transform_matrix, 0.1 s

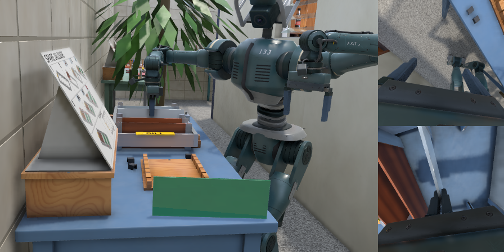R 350 -324 108, 0 1 -100, -58 -81 0, 5. L 338 362 224, 0 1 -100, 0 -100 -1, 110. Base. Camera 1347 874 417, -70 -68 -22, -71 71 5
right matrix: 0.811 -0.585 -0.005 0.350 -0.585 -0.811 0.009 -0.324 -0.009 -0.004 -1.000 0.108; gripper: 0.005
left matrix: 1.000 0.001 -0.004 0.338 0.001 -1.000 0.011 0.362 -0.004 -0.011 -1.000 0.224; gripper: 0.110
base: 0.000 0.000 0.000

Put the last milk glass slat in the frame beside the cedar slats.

right matrix: 0.811 -0.585 -0.003 0.351 -0.585 -0.811 0.009 -0.324 -0.008 -0.005 -1.000 0.092; gripper: 0.000
left matrix: 1.000 0.001 -0.004 0.338 0.002 -1.000 0.011 0.362 -0.004 -0.011 -1.000 0.224
